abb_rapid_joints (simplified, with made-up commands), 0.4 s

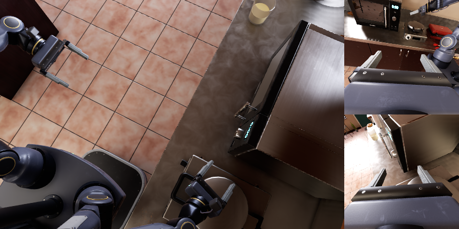R joints 66 -17 6 120 72 35 85, 358 -503 1157, 84 -23 -49, -33 -94 -11, 88. L joints -2 19 -9 95 52 81 71, 449 88 1179, -3 -94 -35, -100 0 8, 110. Torso joints 542. Camera 281 -371 1981, 22 11 -97, 46 -89 0
T_ROB_R: MoveAbsJ [66.0,-16.8,6.3,120.3,71.9,34.9,85.0], v10, fine, tool0;
T_ROB_R: g_MoveTo 88.2;
T_ROB_L: MoveAbsJ [-1.9,19.4,-8.6,95.5,52.5,80.8,71.1], v10, fine, tool0;
T_ROB_L: g_MoveTo 110.0;
Set_torso [541.5];

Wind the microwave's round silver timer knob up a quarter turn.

T_ROB_R: MoveAbsJ [57.5,-9.7,22.4,120.9,78.6,-7.1,84.4], v200, fine, tool0;
T_ROB_R: g_MoveTo 80.2;
